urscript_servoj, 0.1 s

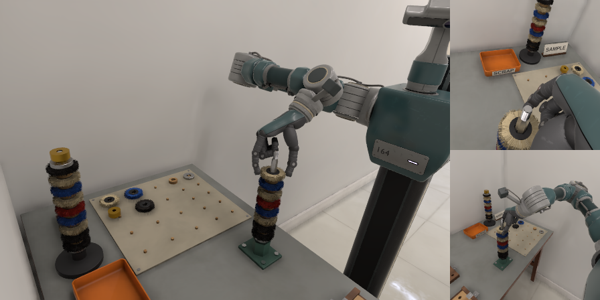R joints 106 53 -88 135 -116 95 -52, 472 -108 236, 26 33 -91, 77 -64 -1, 35, tips 16 13 124, 15 81 126, 6 45 64, -10 43 57, -22 42 51. Torso joints 589. Base. Camera 922 235 535, -60 -68 -43, -77 64 8
servoj([1.8444, 0.9325, -1.5372, 2.3635, -2.0293, 1.6533, -0.9095])
rq_move(163)
set_thumb([0.016, 0.013, 0.124])
set_index([0.015, 0.081, 0.126])
set_middle([0.006, 0.045, 0.064])
set_ring([-0.010, 0.043, 0.057])
set_little([-0.022, 0.042, 0.051])
set_torso([0.589])
set_base([0.000, 0.000, 0.0000])

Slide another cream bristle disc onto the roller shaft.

rq_move(155)
set_thumb([0.016, 0.011, 0.124])
set_index([0.015, 0.083, 0.126])
set_ring([-0.011, 0.042, 0.056])
set_base([0.000, 0.000, -0.0001])
